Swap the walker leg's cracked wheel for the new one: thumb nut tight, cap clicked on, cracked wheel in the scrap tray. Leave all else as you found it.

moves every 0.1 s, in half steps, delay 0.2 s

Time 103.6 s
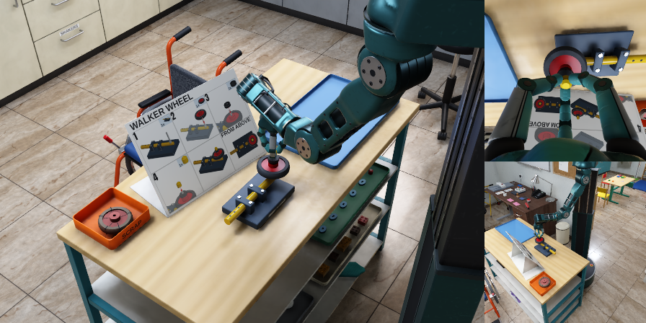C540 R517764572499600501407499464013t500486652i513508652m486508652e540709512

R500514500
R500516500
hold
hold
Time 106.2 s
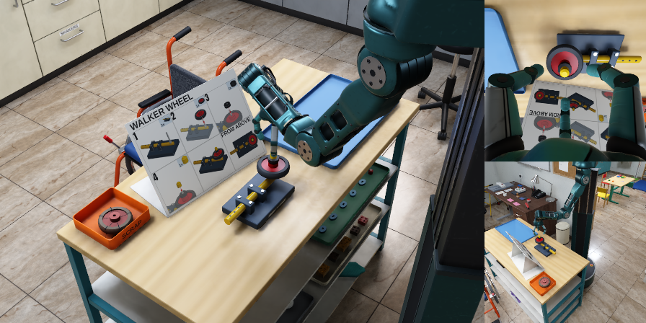C540 R518754571498600502410499456083t500450652i543525652m457525653e541710510

R509452486499470498500t500483500i516509500m484509500
R504464491500476500500t500483500i514508500m485508500
R503476494500486500500t500489500
R503486496498492501500
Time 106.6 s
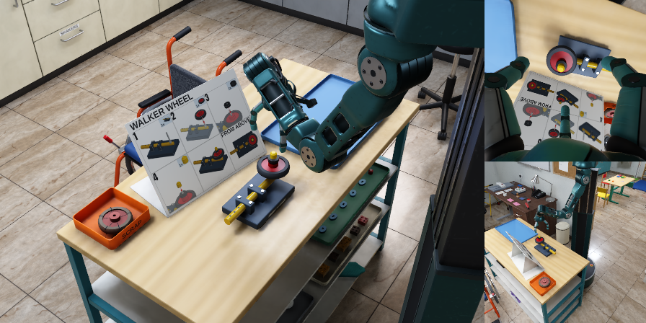C540 R520743568499600501423500436130t500427653i564537653m436537653e543712508

Rm499500500
R500498500500498500500
hold
hold
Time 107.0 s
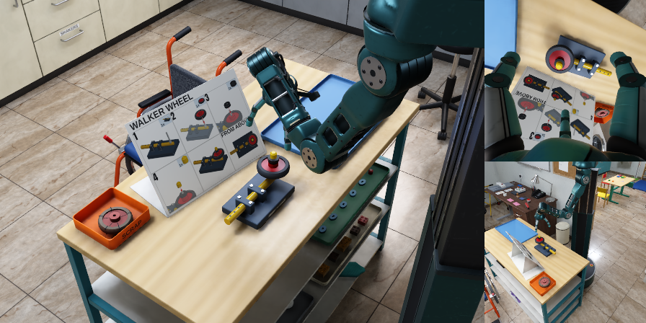C540 R520739567498600501428499431148t500416653i573542653m427542653e543712507

hold
hold
hold
hold
